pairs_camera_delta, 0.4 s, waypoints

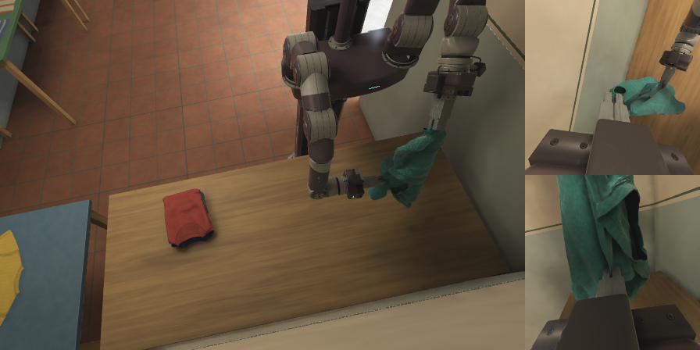R 416 19 985, 99 -13 -6, 9 90 -43, 3. L 432 -125 694, -4 93 37, -17 -37 91, 5. Base. Camera 2073, -7 -43 -90

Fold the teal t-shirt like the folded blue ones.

R: position x=-24 y=+2 z=-8 rotation rx=-0.1 ry=+0.0 rz=+0.0 grip=-3 | L: position x=+0 y=+0 z=+0 rotation rx=+0.0 ry=+0.1 rz=+0.0 grip=-1 | base forward=+0 left=+0 turn_left=+0.0
